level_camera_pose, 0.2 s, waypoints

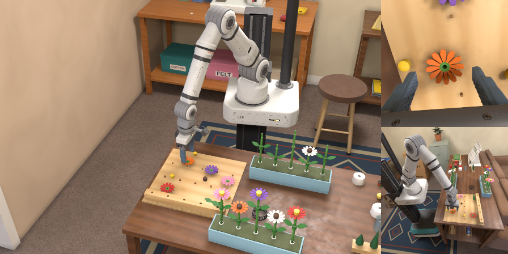R -46 1221 1511, 0 100 0, -39 1 -92, 72. Base. Camera 1279, -2 58 81, 100 3 0
R488805628500600500461501408072 B500500500

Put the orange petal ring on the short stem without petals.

R489809627501600500461501408072
